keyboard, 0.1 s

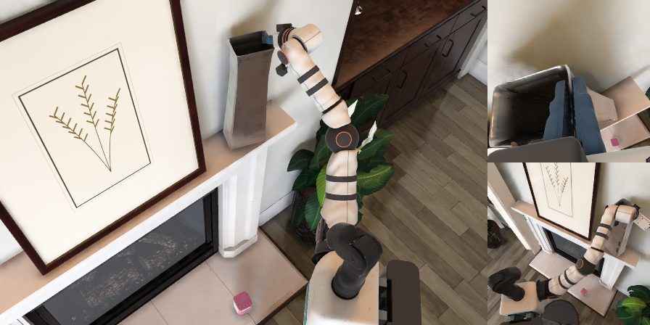R 106 1028 1150, -45 60 66, 89 21 41, 7. Camera 2574, 3 82 56, 100 -3 0

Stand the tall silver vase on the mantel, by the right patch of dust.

> w1 x7
